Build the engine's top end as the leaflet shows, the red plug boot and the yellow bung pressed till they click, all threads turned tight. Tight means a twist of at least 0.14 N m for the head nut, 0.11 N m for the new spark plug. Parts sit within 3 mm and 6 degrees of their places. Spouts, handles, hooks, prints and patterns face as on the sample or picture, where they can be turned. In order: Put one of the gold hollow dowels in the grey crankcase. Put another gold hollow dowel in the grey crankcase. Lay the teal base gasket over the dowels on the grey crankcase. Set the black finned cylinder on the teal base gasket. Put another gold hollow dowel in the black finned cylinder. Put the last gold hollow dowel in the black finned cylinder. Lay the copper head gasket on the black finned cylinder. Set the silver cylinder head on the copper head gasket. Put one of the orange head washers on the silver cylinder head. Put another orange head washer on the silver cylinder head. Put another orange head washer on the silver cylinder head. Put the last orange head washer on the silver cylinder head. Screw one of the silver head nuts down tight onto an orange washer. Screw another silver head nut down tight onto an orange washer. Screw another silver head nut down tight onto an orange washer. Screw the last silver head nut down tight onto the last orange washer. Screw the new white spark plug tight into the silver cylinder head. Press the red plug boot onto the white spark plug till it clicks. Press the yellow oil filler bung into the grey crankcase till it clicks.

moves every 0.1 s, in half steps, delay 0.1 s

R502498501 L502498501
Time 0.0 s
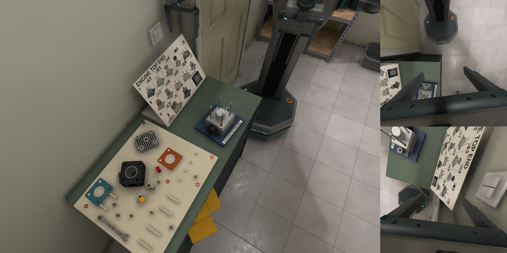C559 R481670487500600500407500538128e563586470 L599663447500600500593500462128e677601414

B503503500
B511511500
R504498500 B522522500
L508502493 B532532500
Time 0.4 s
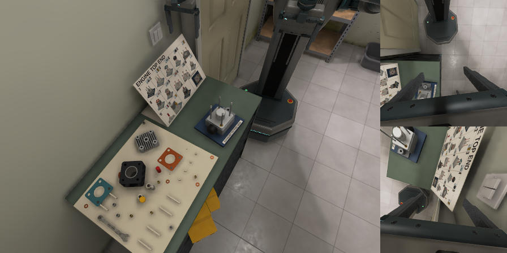C559 R483670483501600499407501538128e565586464 L601662443500600499593499462128e680601409

B539539500
B543543500
B542543500
B538539500
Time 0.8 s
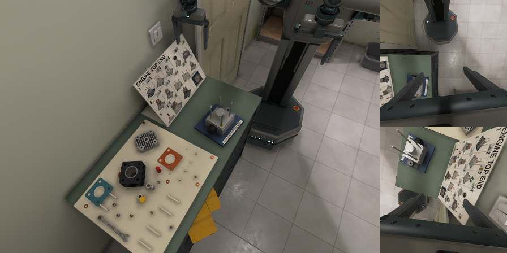C559 R492670460500600501407500537128e573586448 L610663421500600500593500463128e687602392

B531531500
B522522501
B511511501
B503504499
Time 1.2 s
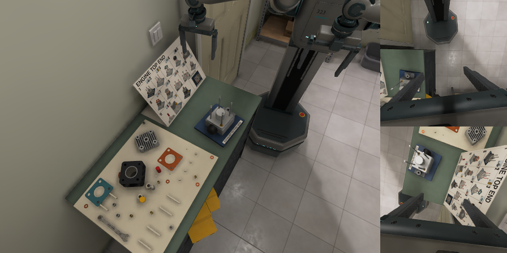C559 R500669445500600501407500538128e581585429 L618663405500600501593500463128e695601374

B501503495
B503508490
B506513485
B508518480
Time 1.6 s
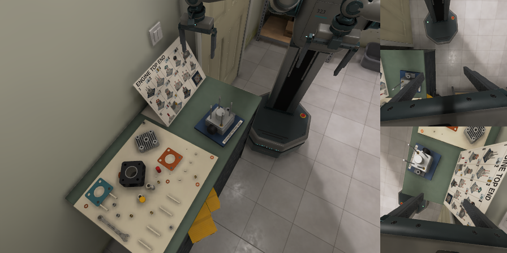C559 R498670449500600500408501539128e581586429 L616663407500600500592500461128e694601372

B510522476
B511526471
B513529467
B514532462
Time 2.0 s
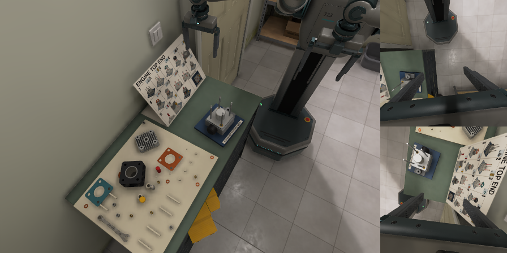C559 R502670452500600500411500546128e582586428 L616663402500600500589500454128e691601364

B516536458
B518540454
B520543450
B521546446
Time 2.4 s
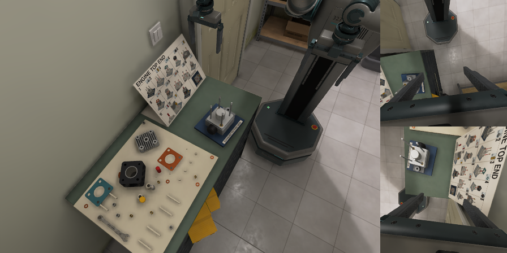C559 R508670461500600500418500557128e584586427 L615663397500600500582500443128e685601349

B523549442
B525552439
B526555436
B527558433
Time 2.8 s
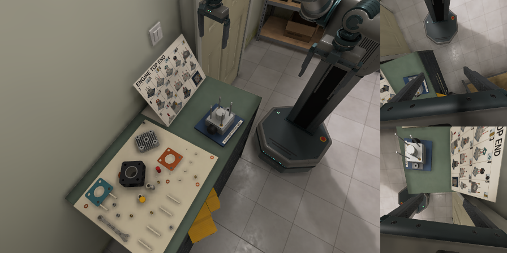C559 R518670470500600500429500570128e586586424 L612663389500600500572500430128e673601331

B528560430
B530562427
B531563425
B532565423
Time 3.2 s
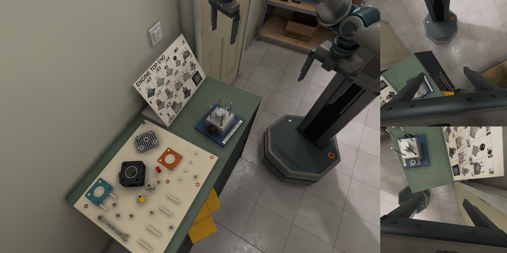C559 R533669480500600500447500585128e590586419 L606663379500600500553500415128e650601307

B532567422
B533568420
B534569419
B535570418
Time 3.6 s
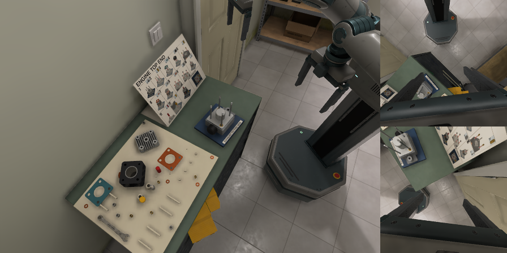C559 R548670486500600500465500594128e591586415 L599663373500600500535500406128e631601295

B535570417
B535570416
B535571416
B535571417
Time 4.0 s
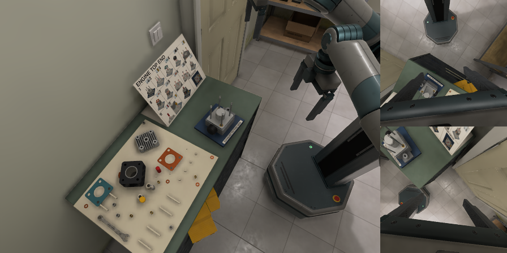C559 R567670489500600500488500599128e592586410 L589663366500600500512500401128e602601284

B535570417
B534569418
B534569419
B533568420
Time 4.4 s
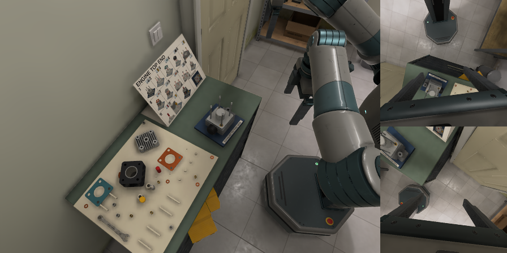C559 R586669487500600500512500599128e591586405 L578663363500600500488500401128e571601279

B533566422
B531565424
B531563426
B529561427
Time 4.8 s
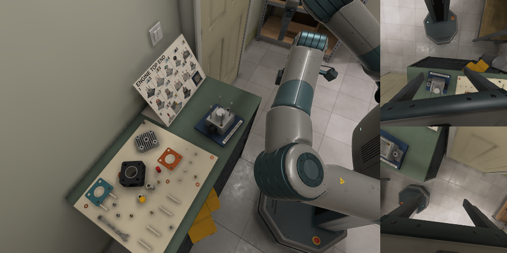C559 R605670480500600500537500593128e589586399 L566663362500600500463500407128e534601284

B529559430
B527557433
B526554437
B524551440
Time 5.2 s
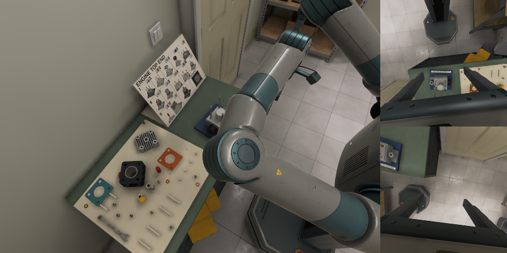C559 R617670473500600500552500585128e587586396 L558663363500600500448500415128e516601291

B522549443
B521546446
B519543451
B518539455
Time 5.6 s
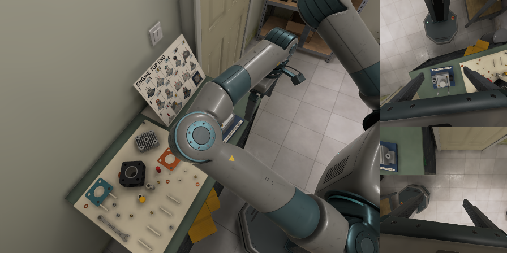C559 R626669464500600500566500575128e584586393 L551663365500600500434500425128e497601301

B516535459
B514532463
B512528467
B511524472
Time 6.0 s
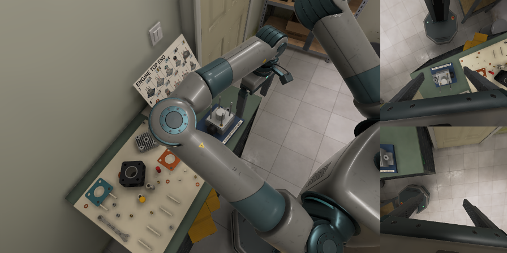C559 R633670457500600500575500567128e582586391 L545663368500600500425500433128e482601313

B509520477
B507516482
B505512486
B503508491
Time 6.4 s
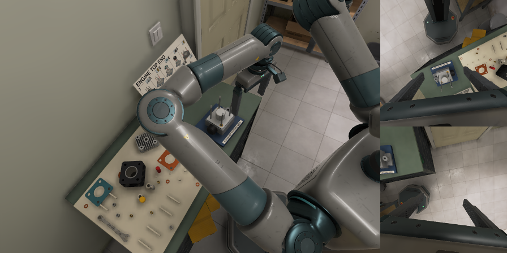C559 R635670453500600500578500562128e581586390 L543663370500600500422500438128e476601318

hold
hold
hold
hold
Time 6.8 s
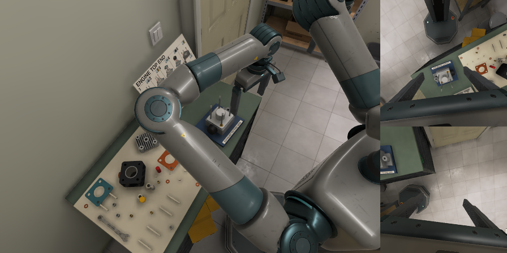C559 R636670453500600500579500562128e580586390 L543663370500600500421500438128e476601319

hold
hold
hold
hold
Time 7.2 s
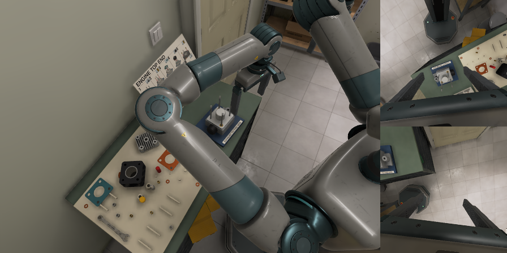C559 R636670453500600500579500562128e580586390 L543663370500600500421500438128e476601319

hold
Re504496500
Re519476493
Re534456487
Re547446484
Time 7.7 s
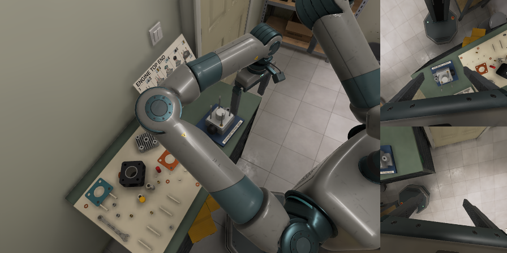C559 R636670453500600500579500562128e583582389 L543663370500600500421500438128e476601319

Re553446485
Re555448485
R499498497e557452486 L499498497500500500460
R498498486e541462483 L493506492500500500460
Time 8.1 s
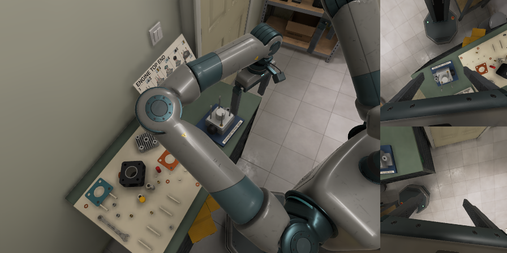C559 R636670453500600500579500562128e593572386 L543663370500600500421500438127e475601319

R496498470e517474477 L485518484500500500460
R493496438e490478458 L468540470500500500460
R487496406e474476436 L450562455500500500460
R484496381e468474415 L435582444500498500466
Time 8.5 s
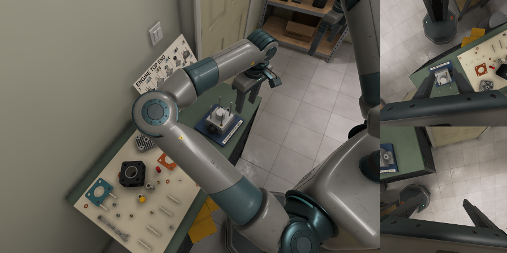C559 R635670447500600500579500562128e595568381 L540667367500600500421500438046e473603317

R483496367e468474406 L428590437
R486496366e489464398 L428592437
R487498369e517450394 L430590437
R490500392e537448405 L430590437500500500500
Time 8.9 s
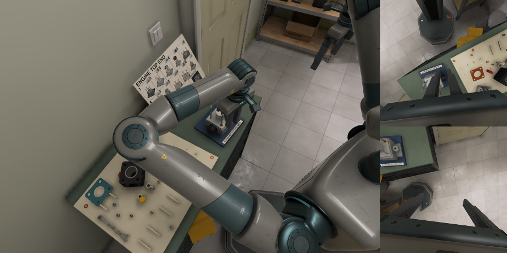C559 R632670425500600501579500562128e591562365 L527683357500600500422500438023e461613307

R495500419e541458429 L431592438
R497498453e529476460 L431592440
L428592441
L428592441
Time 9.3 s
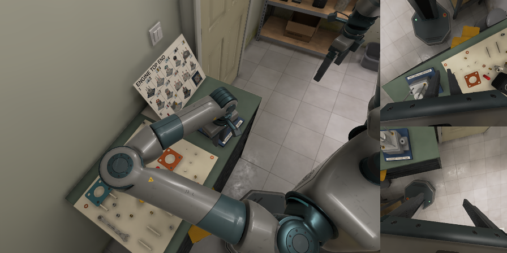C559 R631669411500600501579500562128e597554350 L514700346500600500422500438023e451625294

L429592439
R503500499 L432590441
L434588442499498502500e476558408
L441584447e484550418
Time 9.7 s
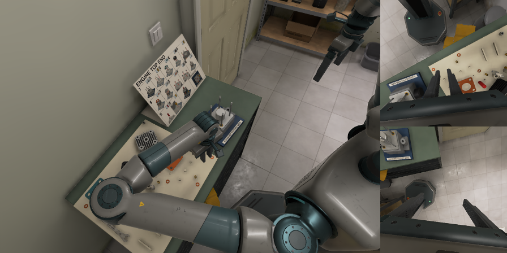C559 R630670411500600500579500562128e598554349 L500718335501600500422500438023e443641273

L447582452e489546427
L456576462
L466572469
L478564481502500501500
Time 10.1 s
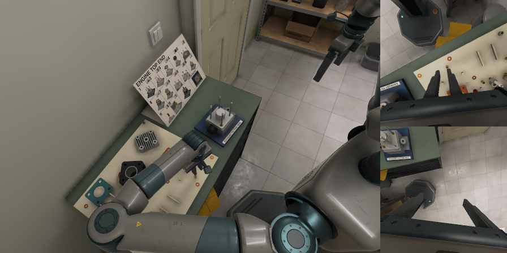C559 R630669411500600500579500562128e598554349 L491732328500600500422500437023e441649262

L492552490
L499532497
hold
L504502502
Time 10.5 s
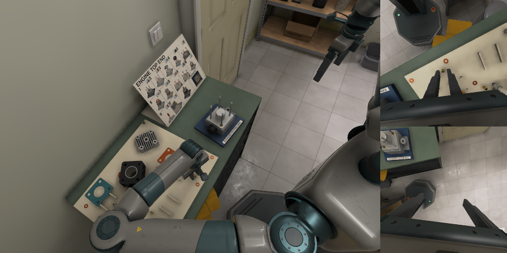C559 R630670411500600500579500562128e598554349 L490740326500600500422500437023e441653259

hold
hold
L503498499
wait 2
R505498498 L505496498
hold
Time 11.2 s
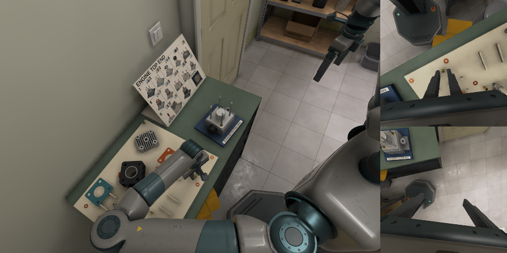C559 R630670411500600500579500562128e598554349 L490740327500600500422500437023e441653260

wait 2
R504500500
hold
L502502501
L502512501
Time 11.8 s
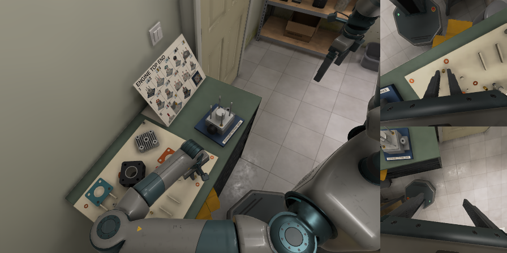C559 R631669411500600500579500562128e598554349 L490740326500600500422500437023e441653260

L504522502
L504524502
L502518501
L500510500
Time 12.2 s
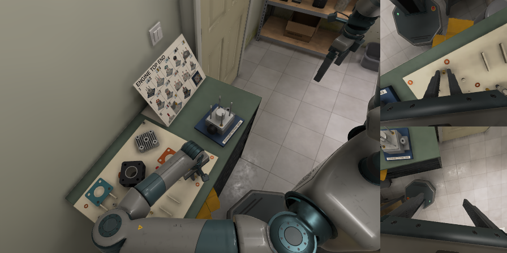C559 R631669411500600500579500562128e598554349 L490744327500600500422500437023e442655261

hold
L503500499
hold
hold
L503498499500500500477
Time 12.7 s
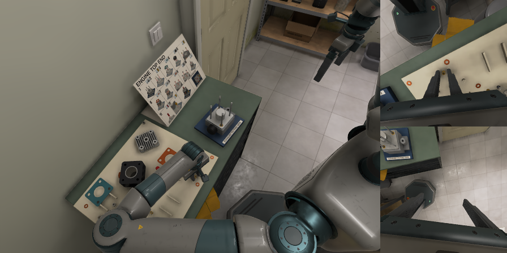C559 R631669411500600500579500562128e598554349 L490744327500600500422500437023e442656260

hold
hold
hold
L502492501
L504478502
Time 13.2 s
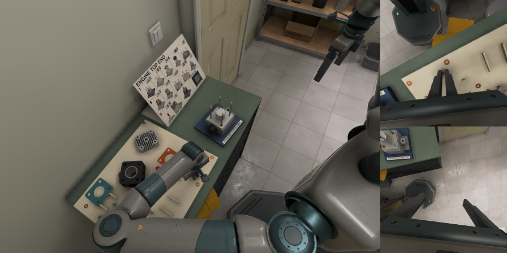C559 R631669411500600500579500562128e598554349 L490744327500600500422500437010e442656260

L507460508e501474513
L518436528500504500500
L531420552500508500500
L545412575500510500500
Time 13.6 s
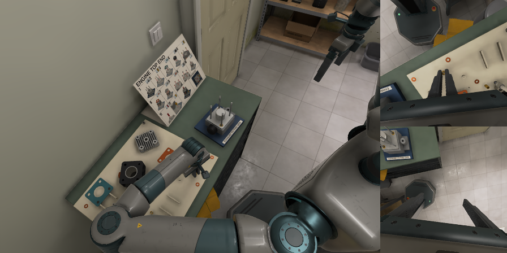C559 R631669411500600500579500562128e598554349 L492737329500600501422501438010e441652262

L553414588499512502500
L556418595500512500500
L557422596500514500500e528450612
L557426596500514500500e536450611
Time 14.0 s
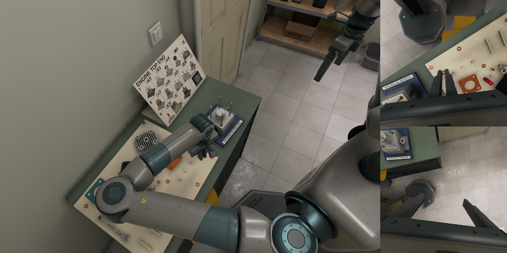C559 R631670411500600500579500562128e598554349 L500722345500600500417500444010e444644279

L557426596502514501500e542450607
L557426596500512500500e546454602
L557426598500512500500
L557426598500514500500
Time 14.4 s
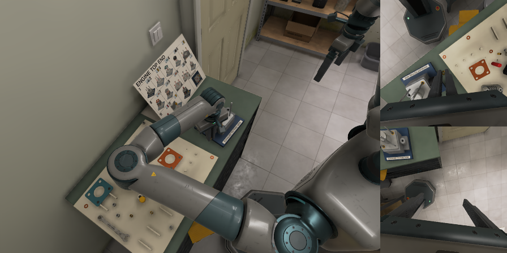C559 R631670411500600500579500562128e598554349 L510709362500600500413500450010e451635298

L556430594502514501500
L554436590503512499500
L549448581503510499500
L541466569503510499500
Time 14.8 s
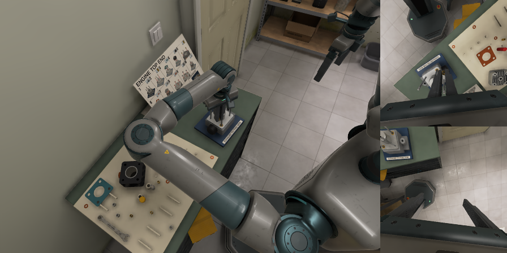C559 R631670411500600500579500562128e598554349 L520697380500600500409500458010e463627318

L530488551502508501500
L517510530
L508524512e508508512
L502520501e499508502
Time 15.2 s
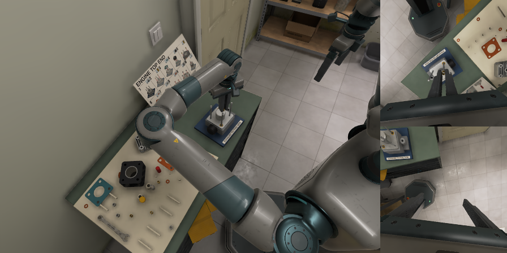C559 R631670411500600500579500562128e598554349 L524697388500600500408500461010e468628324

hold
hold
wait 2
R501498498
hold
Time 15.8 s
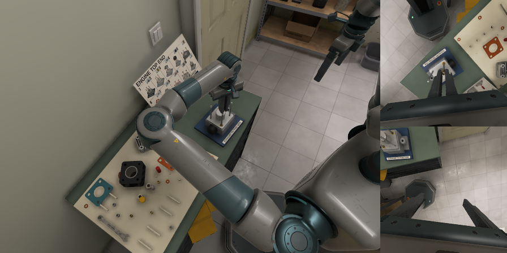C559 R631670411500600500579500562128e598553349 L524698387500600500408500461010e468628324

L500498496
hold
hold
hold
L501504498
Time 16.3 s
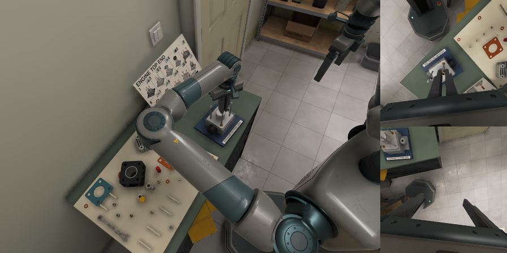C559 R631670411500600500579500562128e598553349 L524698387500600500408500461010e468628324

L501508498
L502514496
L502514496
L502514496
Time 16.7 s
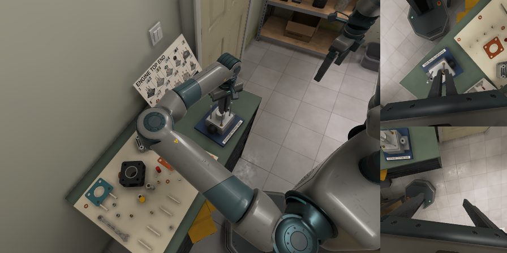C559 R631670411500600500579500562128e598553349 L524700387500600500408500461010e468629324

L501512498
hold
hold
L501500498
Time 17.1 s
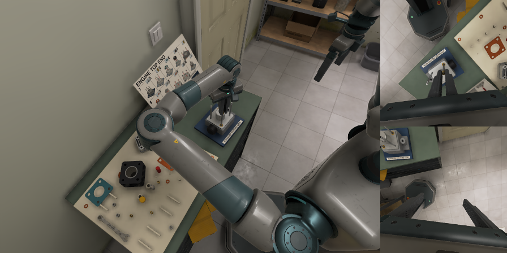C559 R631670411500600500579500562128e598553349 L524702387500600500408500461010e467630324

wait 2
L501512498
L501528498
L501548498
L501560498
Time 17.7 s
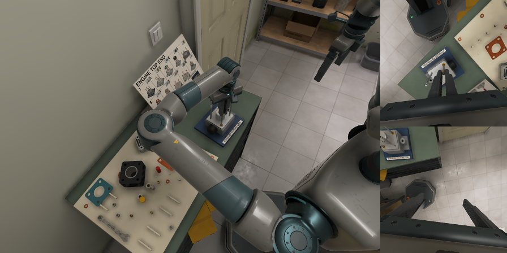C559 R631669411500600500579500562128e598553349 L524705387500600500408500461010e467631324

L501566498
L501568498
L501576498
L501578498
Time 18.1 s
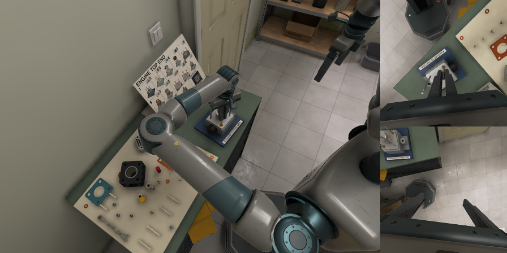C559 R631669411500600500579500562128e598553349 L524716387500600501408500461010e467639325

L501572498
L501558498
L502540496e501522503
L502528496e503512503
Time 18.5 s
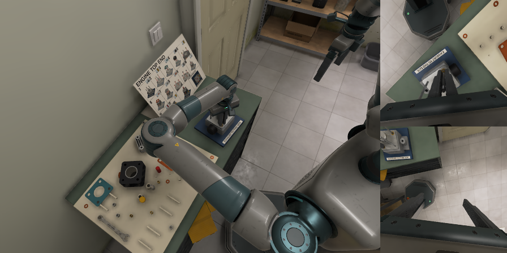C559 R631670411500600500579500562128e598554349 L524726387500600500408500461010e467645326

L501530498
L501530498
L501522498
hold
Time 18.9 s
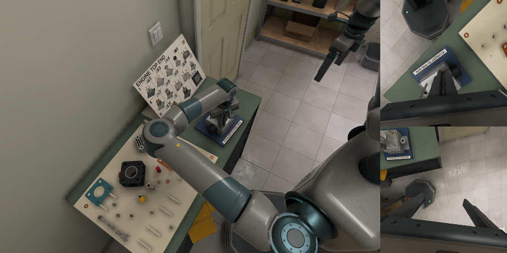C559 R631670411500600500579500562128e598554349 L524730387500600500408500461010e467647326

L501506498
L501500498
hold
hold
L501498498
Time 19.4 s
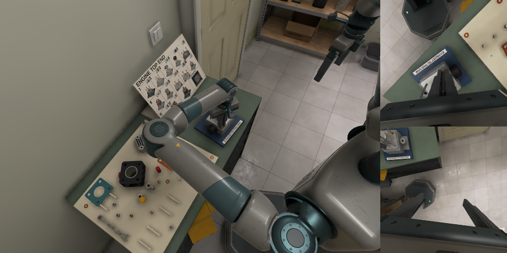C559 R631670411500600500579500562128e598554349 L524730387500600500408500461010e467647326

hold
hold
L501498498500500500512
hold
hold
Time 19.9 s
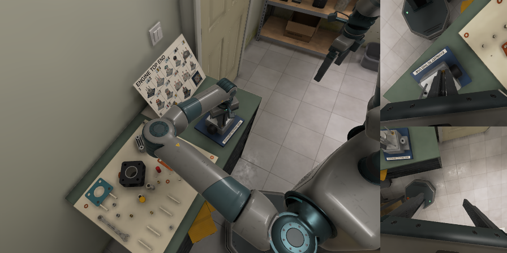C559 R631669411500600500579500562128e598554349 L524730387500600500408500461022e467647326

hold
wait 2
L501482498500500500497
L501462498
L501428498
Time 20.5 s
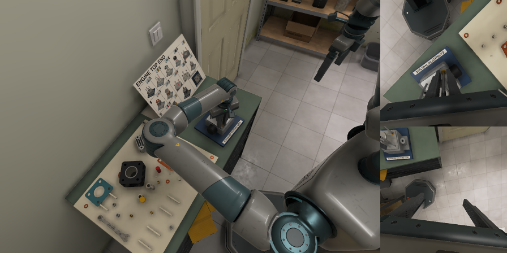C559 R631669411500600500579500562128e598554349 L524728387500600500408500461019e467646326

L501398498
L502378496
L502368495
L503368484500496500500
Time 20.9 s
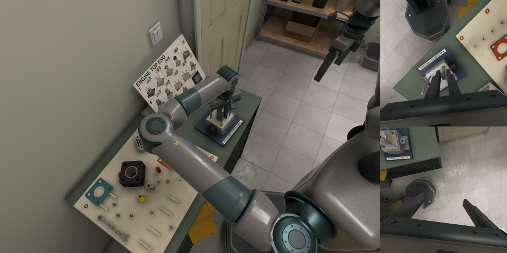C559 R631669411500600500579500562128e598554349 L524711387500600500408500461019e467637325

L503372469500492500500e498420475
L504384443500486500500
L504400418500482500500
L506422395498476499500
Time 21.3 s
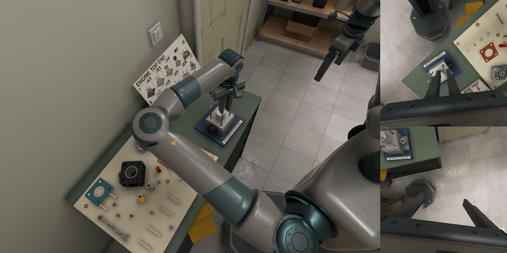C559 R631670411500600500579500562128e598553349 L525687379500600501411500455019e465621318

L505440382498472499500
L501458371498468499500e466460419
L493470370498464499500e464464409
L475480377498460499500
